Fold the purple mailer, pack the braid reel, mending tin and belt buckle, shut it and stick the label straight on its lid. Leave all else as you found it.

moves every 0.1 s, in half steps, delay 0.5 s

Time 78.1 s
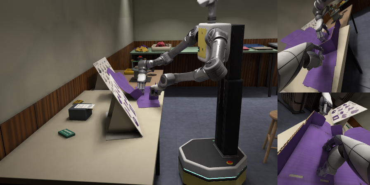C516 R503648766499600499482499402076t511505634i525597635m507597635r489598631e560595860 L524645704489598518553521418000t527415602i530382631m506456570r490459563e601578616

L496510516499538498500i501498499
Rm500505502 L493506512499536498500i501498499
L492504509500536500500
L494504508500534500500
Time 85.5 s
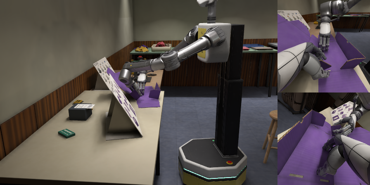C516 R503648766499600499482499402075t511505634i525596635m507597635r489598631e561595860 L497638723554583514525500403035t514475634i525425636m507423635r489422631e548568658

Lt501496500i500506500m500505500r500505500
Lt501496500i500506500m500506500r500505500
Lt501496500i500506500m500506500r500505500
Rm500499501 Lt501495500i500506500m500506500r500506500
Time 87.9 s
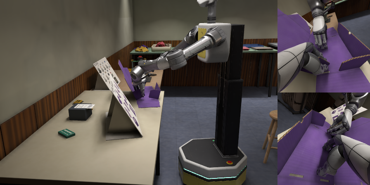C516 R503648767499600499482499402076t511505634i525597635m506597635r489598631e560595860 L502644727519598505529499404000t517460634i524447635m506446634r488447632e556564642

L501528498t503469486
L501528498500498500500t504468485
Rm501497501 Lt504468485
Rt501507500 L501528496t504468485
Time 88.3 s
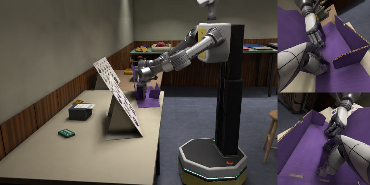C516 R503648766499600499483499402076t511505634i525597635m506597635r489598631e560595860 L504648727500600500529500404000t517460634i524447635m506447633r489447631e559565639

Lt504468485
R506512505 Lt504468485
R510488505 Lt504468485
R516460504m501496501 Lt504468485
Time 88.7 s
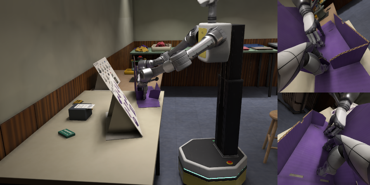C516 R503648766498600499483499402076t511505634i525597635m506597635r489598631e560595860 L504648727499600500529500404000t517460634i524447635m506447633r489447631e560565639

R516428504t500498500m500499500 Lt504468485
R518416511500502500500t499495500m500502499 Lt504468485
R521420527496508499500t499494500 Lt504468485
R526430546492514500500 Lt504468485
R529440571488522501500 Lt504468485
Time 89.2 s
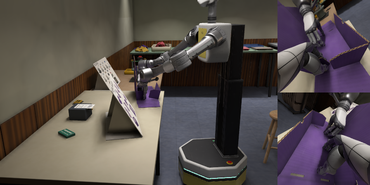C516 R505645767499600500483500402068t512512634i525597635m507595636r489598631e560594861 L504648727499600500529500404000t517460634i524447635m506447633r489447631e560565638

R531450585485528505500 Lt504468485
R532462588485532505500 Lt504468485
R535476590485532505500 Lt504468485
R535494592485532505500 Lt504468485
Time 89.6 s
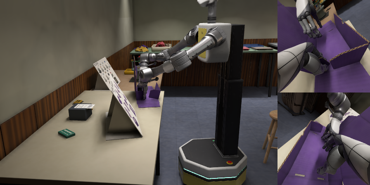C516 R509630771499600498479498402074t511507634i525597635m507596635r489598631e563589870 L504648727499600500529500404000t517460634i524447635m506447633r489447631e560565638

R532508588487530506500 Lt504468485
R526516576489526505500 Lt504468485
R520514555493520504500 Lt504468485
R510510526 Lt504468485
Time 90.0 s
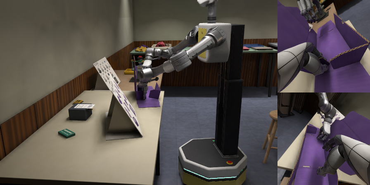C516 R515620787494599488460487409075t511506634i525597635m507596635r489598631e581587887 L504648727499600500529500404000t517460634i524447635m506447633r489447631e560565638

Lt504468485
R498502499 Lt504468485
R499500498500500500500 Lt504468485
R500500500 Lt504468485
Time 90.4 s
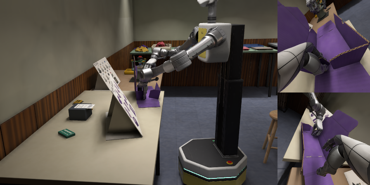C516 R521621803487597481444477420075t511506634i525597635m507596635r489598631e602586897 L504648727499600500529500404000t517460634i524447635m506447633r489447631e560565638

Lt504468485
Rt500502500i500502500m500501500 Lt504468485
Rt503522502i501513498m500510501r500503500 Lt504468485
Rt509554497i502534488m499528499r498516499 Lt504468485
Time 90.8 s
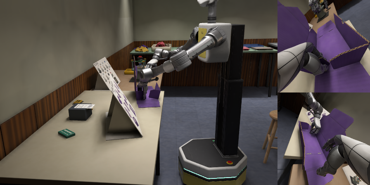C516 R522622805486597481442476422075t511506634i525597635m507596635r489598631e604587897 L504648727499600500529500404000t517460634i524447635m506447633r489447631e560565639

Rt515578481i503547477m498554486r495539490 Lt504468485
Rt515576468i503542473m498556476r493548481 Lt504468485
Rt511552468i502524481m499534481r495535481 Lt504468485
Rt506525480i501511489m499514489r497516488 Lt504468485
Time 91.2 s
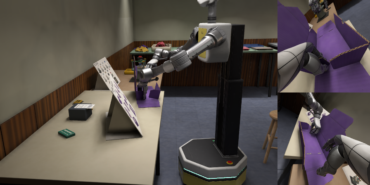C516 R522622805485597480442476422075t511507634i525598635m507597635r489598631e604586897 L504648727499600500529500404000t517460634i524447635m506447633r489447631e560565639

Rt501506494i501503498m500503497r499508492 Lt504468485
Rt500499500i501495506m500479514r499497502 Lt504468485
Rt499493502i502480518m500419519r502451520 Lt504468485
Rt498488500i502475520m501386481r506399500 Lt504468485
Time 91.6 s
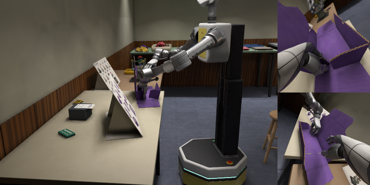C516 R522622805485597480442476422047t526589616i528648611m505656620r483642619e604587897 L504648727499600500529500404000t517460634i524447635m506447633r489447631e560565639

Rt498487499i502476516m501409442r508399457 Lt504468485
Rt498488498i501484509m501458441r506440433 Lt504468485
Rt499493500i500489505 Lt504468485
Rt500498499m500500493 Lt504468485
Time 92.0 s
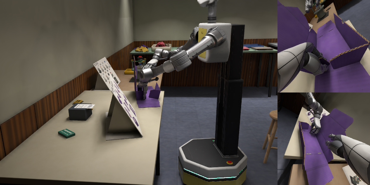C516 R522622805485597480442476422032t530602604i529651609m505650623r481649612e604587897 L504648727499600500529500404000t517460634i524447635m506447633r489447631e560565639

Rt500499499m500500497 Lt504468485
R489504497t500499500 Lt504468485
R468508497t500498501m500500497e477510486 Lt504468485
R445514497 Lt504468485
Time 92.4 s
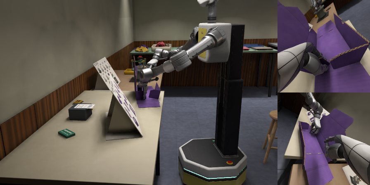C516 R522622805485597480442476422000t528588602i532622630m505542576r489540567e604587897 L504648727499600500529500404000t517460634i524447635m506447633r489447631e560565639

R427518499 Lt504468485
R423518500m501500497 Lt504468485
R428510509 Lt504468485
R436504517 Lt504468485
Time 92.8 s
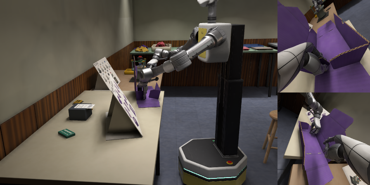C516 R520623805485597480442476422000t527586601i531619631m505543575r489541563e602587896 L504648727499600500529500404000t517460634i524447635m506447633r489447631e560565639

R439500520 Lt504468485
R442500515m500500497 Lt504468485
R443500504 Lt504468485
R456500498 Lt504468485
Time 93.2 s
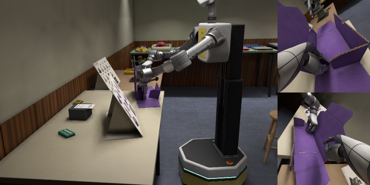C516 R505626806486597480442476422000t527586602i531619631m506543573r489541563e592588892 L504648727499600500529500404000t517460634i524447635m506447633r489447631e560565639

R476498497i498500500 Lt504468485
R496500507m500500498 Lt504468485
R513502530 Lt504468485
R506508548504502499500m500500498 Lt504468485
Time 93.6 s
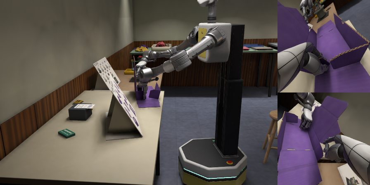C516 R493626809486597480443476422000t527586602i532618631m506543572r489541563e584585890 L504648727499600500529500404000t517460634i524447635m506447633r489448631e560565639

R476516559505502496500i500501500 Lt504468485
R456538550507500494500 Lt504468485
R466572525507498494500 Lt504468485
R487590491505496496500 Lt504468485
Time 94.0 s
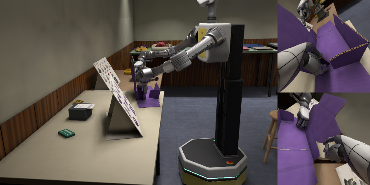C516 R491626811485597481442476422000t527586602i531618631m505543571r489541563e583584891 L504648727499600500530500404000t517460634i524447635m506447633r489448631e560565639

R505582461502494499500 Lt504468485
R526558455501496502500 Lt504468485
R555530473 Lt504468485
R576508488501502502500 Lt504468485
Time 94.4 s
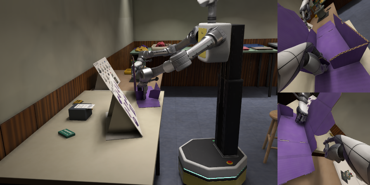C516 R486632821488598484442480421000t527586602i531619631m505543571r489541563e581582890 L504648727499600500530500404000t517460634i524447635m506447633r489448631e560565639

R583504484500504500500 Lt504468485
R575508465i501499500 Lt504468485
R563512446500504500500 Lt504468485
R548512430500504500500 Lt504468485
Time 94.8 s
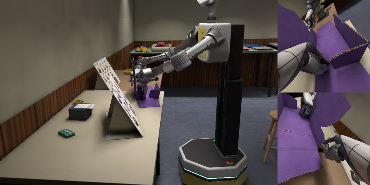C516 R491647814489598485444481419000t527585602i530619631m505543571r489541563e583590887 L504648727499600500530500404000t517460634i524447635m506447633r489448631e560565638

R530510418500504500500i502500500e514564448 Lt504468485
R506506415e492560438 Lt504468485
R484504417500502500500e472550433 Lt504468485
R464502427500502500500 Lt504468485
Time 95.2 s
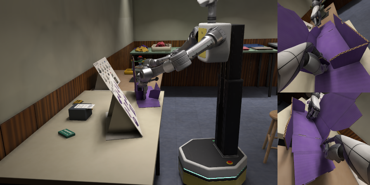C516 R504648810488598485442481421000t527585602i530619631m505543571r489541563e595595888 L504648727499600500530500404000t517460634i524447635m506447633r489448631e560565639

R452502443 Lt504468485
R455500461500502500500i500502499 Lt504468485
R475500480 Lt504468485
R502500501 Lt504468485
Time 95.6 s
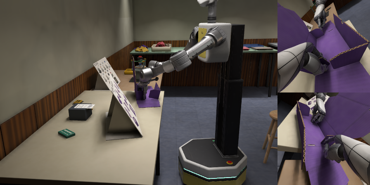C516 R509650794488598485440481422000t527585602i531618631m505543571r489541563e594607877 L504648727499600500530500404000t517460634i524447635m506447633r489448631e560565639

R530500523 Lt504468485
R543498541i499501500 Lt504468485
R543498560500498500500 Lt504469485
R530498574500496500500 Lt504469485
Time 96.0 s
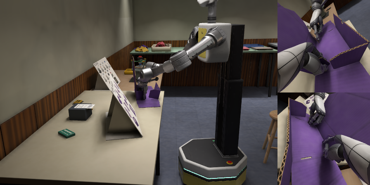C516 R501650784488598485439481423000t527585602i532618631m505543571r489541563e586610868 L504648727499600500530500404000t517460634i524447635m506447633r489448631e560565639

R512494584498494501500 Lt504469485
R502474579496494501500i500499500 Lt504468485
R502438556494492502500 Lt504468485
R516414533493492504500 L503528495499500498500t504468485
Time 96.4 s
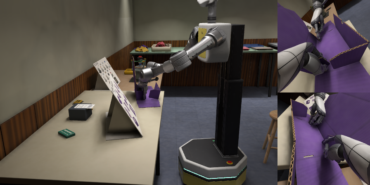C516 R508650791488598485439481423000t527585602i531619631m505543571r489541563e594608876 L504648727499600500530501404000t517460634i524447635m506447633r489448631e560565639

R536410525493492504500 Lt504468485
R564432525493492504500 Lt504468485
R588468530491492505500 Lt504468485
R604500536490492503500 Lt504468485
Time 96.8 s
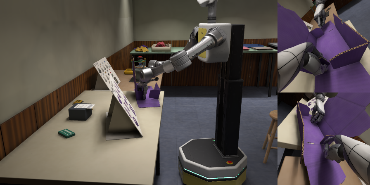C516 R510644806487598482443478421000t527585602i531618631m505543571r489541563e598595889 L504648727499600500530501404000t517460634i524447635m506447633r489448631e560565638

R609512539490492503500e597436545 Lt504468485
R604512534490492503500 Lt504468485
R588512528492494502500 Lt504468485
R562508519496496501500 Lt504468485
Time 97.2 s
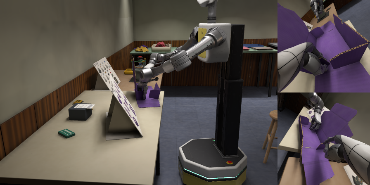C516 R521630812483596476448471419000t527585602i531618631m505543571r489541563e608583901 L504648727499600500529500404000t517460634i524447635m506447633r489448631e559565639

R531506507 Lt504468485
Lt504468485
Lt504468485
Lt504468485
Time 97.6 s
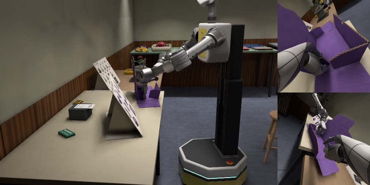C516 R542631819482594470453465419000t527585602i531618631m505543571r489541563e625569909 L504648727499600500529500404000t517460634i524447635m506447633r489448631e559565639

Lt504468485
Lt504468485
R498502499 Lt504468485
Lt504468485
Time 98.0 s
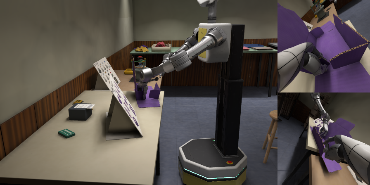C516 R546632820482593469454464419000t527585602i531618631m505543571r489541563e627565910 L504648727499600500529500404000t517460634i524447635m506447633r489448631e559565639

Lt504468485
Lt504468485
Lt504468485
R499502498 Lt504468485
R496520493509500495500 Lt504468485
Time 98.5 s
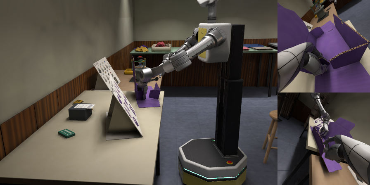C516 R546633820482593469454464419000t527585602i531618631m505543571r489541563e627565910 L504648727499600500529500404000t517460634i524447635m506447633r489448631e559565639

R490542488519502488500 Lt504468485
R481556485521504487500 Lt504468485
R471556486516504491500 Lt504468485
R454536493 Lt504468485
R435510498504498499500 Lt504468485
R424494495 Lt504468485
R422490483501496502500 Lt504468485
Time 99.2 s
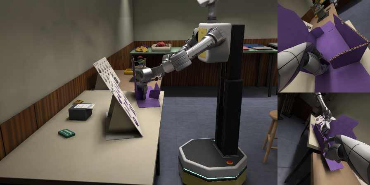C516 R544640819488597478451475416000t527585602i531618631m505543571r489541563e625577906 L504648727499600500529500404000t517460634i524447635m506447633r489448631e559565639

R426492468500494500500 Lt504468485
R432496453500492500500 Lt504468485
R446502439500492500500 Lt504468485
R465510429501494502500i499502500 Lt504468485
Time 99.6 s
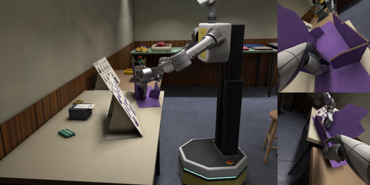C516 R534644818490598482451479415000t527585602i531618631m505543571r489541563e614582902 L504648727499600500529500404000t517460634i524447635m506447633r489448631e559565639

R486518423501494502500e468556449 Lt504468485
R503522424500492500500e477554450 Lt504468485
R512522434500486500500e477532463 Lt504468485
R514520450500478500500i501502499e469510478 Lt504468485
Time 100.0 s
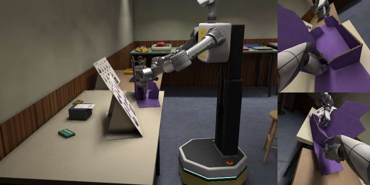C516 R520644811491598481455479413000t527585602i531617631m505543571r489541563e599587896 L504648727499600500529500404000t517460634i524447635m506447633r489448631e559565639

R511516466500470500500e457488490 Lt504468485
R505514476500464500500e448476492 Lt504468485
R497510484500462500500 Lt504468485
R496506487500462500500i501499500 Lt504468485
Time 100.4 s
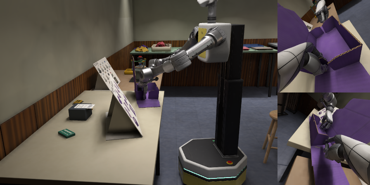C516 R518647796492598481460479411000t527585602i530619631m505543571r489541563e593596887 L504648727499600500529500404000t517460634i524447635m506447633r489448631e559565639

R495504489500464500500 Lt504468485
R495504489499468498500 Lt504468485
R496504493499478498500i501499500 Lt504468485
R498502499500492500500 Lt504468485
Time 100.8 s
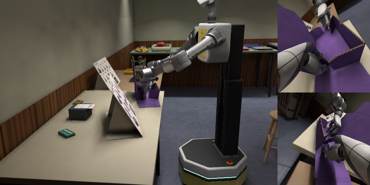C516 R520651789495598480481479404000t527585602i531620631m505543571r489541563e583592884 L504648727499600500529500404000t517460634i524447635m506447633r489448631e560565639

R501498504502512499500 Lt504468485
R504496507502526499500i501499501 Lt504468485
R507496510500536500500i500499501 Lt504468485
R507496510500540500500 Lt504468485
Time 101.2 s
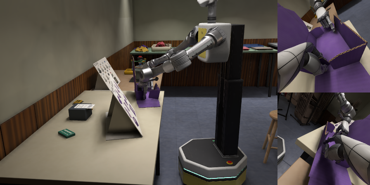C516 R519652787500598479504479402000t527585602i531619631m505543571r489541563e575590881 L504648727499600500529500404000t517460634i524447635m506447633r489448631e560565639

R505494515500540500500 Lt504468485
R500494521498540501500 Lt504468485
R491494540499538502500 Lt504468485
R485492556501534502500 Lt504468485
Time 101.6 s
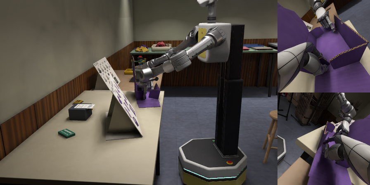C516 R519651788498598480491480403000t527585602i532619631m505543571r489541563e580591884 L504648727499600500529500404000t517460634i524447635m506447633r489448631e560565639

R488484572500522500500 Lt504468485
R495470576500512500500 Lt504468485
R498438557500500500500i500501500 Lt504468485
R496408528500492500500 Lt504468485
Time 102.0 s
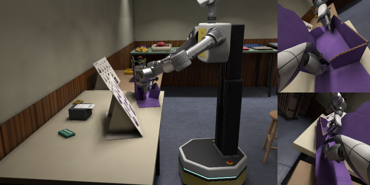C516 R519650792493598480467479408000t527585602i531618631m505543571r489541563e591595887 L504648727499600500529500404000t517460634i524447635m506447633r489448631e560565639

R479392513502486499500 Lt504468485
R462398511501484496500 Lt504468485
R446422514500484494500 Lt504468485
R439450514500486494500 Lt504468485
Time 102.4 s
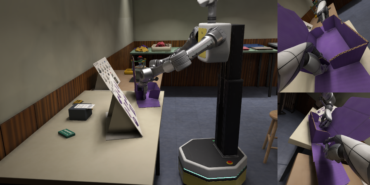C516 R518645807490598481455479413000t527585602i531618631m505543571r489541563e597586896 L504648727499600500529500404000t517460634i524447635m506447633r489448631e560565639

R457474509500492494500 Lt504468485
R480488504 Lt504468485
Lt504468485
Lt504468485
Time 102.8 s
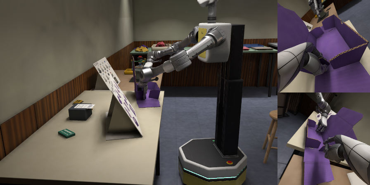C516 R513625810493598481463479410000t527585602i531619631m505543571r489541563e588571899 L504648727499600500529500404000t517460634i524447635m506447633r489448631e559565639

Lt504468485
Rt499494506i498499500 Lt504468485
Rt494475523i493497501m501501502r500500501 Lt504468485
Rt486436534i489495502m501501504r500501504 Lt504468485
